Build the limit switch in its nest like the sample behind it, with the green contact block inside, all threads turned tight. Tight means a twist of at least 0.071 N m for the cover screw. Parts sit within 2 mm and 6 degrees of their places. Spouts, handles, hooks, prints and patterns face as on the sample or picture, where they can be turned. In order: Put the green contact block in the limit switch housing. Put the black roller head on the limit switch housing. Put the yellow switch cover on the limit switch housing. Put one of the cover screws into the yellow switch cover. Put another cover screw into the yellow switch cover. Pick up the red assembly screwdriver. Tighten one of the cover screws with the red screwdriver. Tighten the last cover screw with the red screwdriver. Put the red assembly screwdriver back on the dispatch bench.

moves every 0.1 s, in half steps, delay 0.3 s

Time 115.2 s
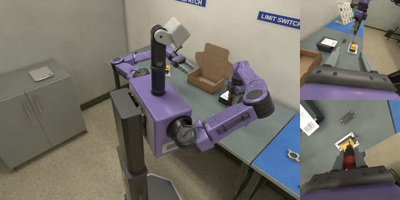C538 R615686481501600501509501400029e599620399 L563669544570534437433500426058e445664558

R494506499500656502500
R496502501500654500500e495492505
R496502501500652500500
R495502503500652502500
R495500503500644502500
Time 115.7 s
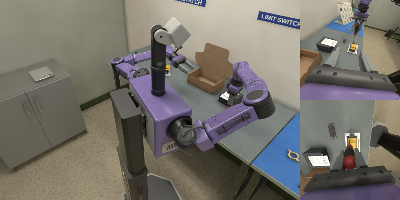C538 R614686481500600500418500443029e598620399 L564669544570534437433500426058e445664558

R498500502500608502500
hold
hold
hold
hold
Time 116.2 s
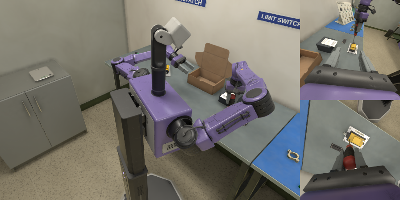C538 R613687481501600500405501532029e598619399 L564669544570534437433500426058e445664558

hold
R498488500
R498480498500492502500
R500480498500456502500
R503486497500410500500
R505494497500374498500
